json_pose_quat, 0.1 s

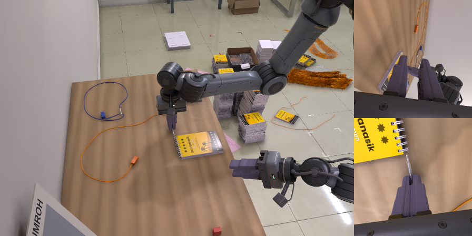R 401 -530 25, 0 0 -100, 85 -53 0, 3. L 455 -204 110, 40 -85 -34, 15 -31 94, 20. Base. Camera 990 135 830, -51 -55 -66, -73 69 -1
{"right": {"position": [0.401, -0.530, 0.025], "rotation": [0.001, -0.873, -0.487, -0.001], "gripper": 0.003}, "left": {"position": [0.455, -0.204, 0.110], "rotation": [0.560, 0.800, 0.177, 0.124], "gripper": 0.020}, "base": [0.000, 0.000, 0.000]}

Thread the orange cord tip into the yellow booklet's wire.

{"right": {"position": [0.399, -0.530, 0.018], "gripper": 0.000}}
